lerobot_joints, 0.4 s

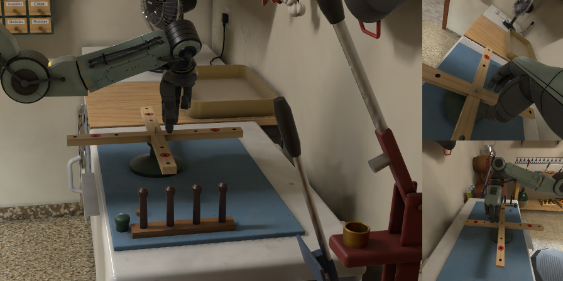R joints -11 35 74 38 -103 -70, 633 234 140, -5 -1 -100, -5 100 -1, 46, tips 19 24 149, 31 88 150, 8 88 150, -13 48 79. Torso joints 739. Base. Camera 758 -1337 681, -1 94 -35, 100 2 3
{"j1.pos": -11.0, "j2.pos": 35.3, "j3.pos": 73.8, "j4.pos": 37.7, "j5.pos": -102.6, "j6.pos": -70.3, "grip.pos": 40, "thumb_x.pos": 19.3, "thumb_y.pos": 23.7, "thumb_z.pos": 149.1, "index_x.pos": 30.6, "index_y.pos": 88.3, "index_z.pos": 149.9, "middle_x.pos": 8.3, "middle_y.pos": 88.4, "middle_z.pos": 149.9, "ring_x.pos": -13.3, "ring_y.pos": 48.3, "ring_z.pos": 79.5, "t1.pos": 738.9, "forward.pos": 0.0, "left.pos": 0.0, "turn_left.pos": 0.0}

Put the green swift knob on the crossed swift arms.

{"j1.pos": -7.9, "j2.pos": 28.1, "j3.pos": 87.0, "j4.pos": 34.8, "j5.pos": -99.8, "j6.pos": -55.7, "grip.pos": 39, "thumb_x.pos": 19.4, "thumb_y.pos": 23.8, "thumb_z.pos": 149.1, "index_x.pos": 30.2, "index_y.pos": 88.3, "index_z.pos": 149.9, "middle_x.pos": 8.2, "middle_y.pos": 87.8, "middle_z.pos": 149.9, "ring_x.pos": -13.3, "ring_y.pos": 48.3, "ring_z.pos": 79.6, "t1.pos": 738.9, "forward.pos": 0.0, "left.pos": 0.0, "turn_left.pos": 0.0}
